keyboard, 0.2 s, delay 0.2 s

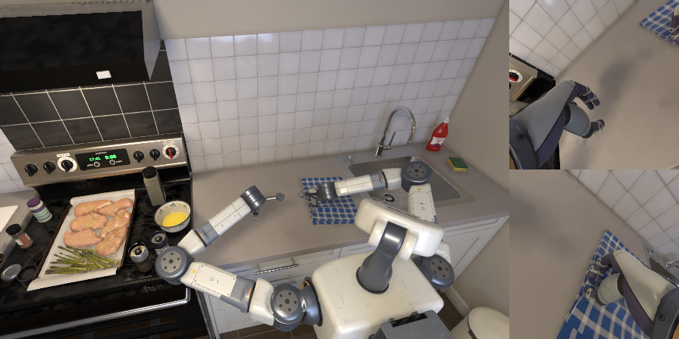R 262 949 901, 0 100 0, -7 0 100, 17, tips 15 29 125, 24 62 125, 6 60 125, -10 41 66, -22 39 60. L -17 843 761, 0 100 0, 14 0 -99, 30, tips 15 -24 125, 24 -69 125, 6 -69 125, -10 -40 66, -21 -39 60. Base. Camera 1878, -1 62 78, 100 2 0

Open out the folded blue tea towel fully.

R> w2 x17 thumb 1 2 1 index 0 -4 0 middle 0 -3 0
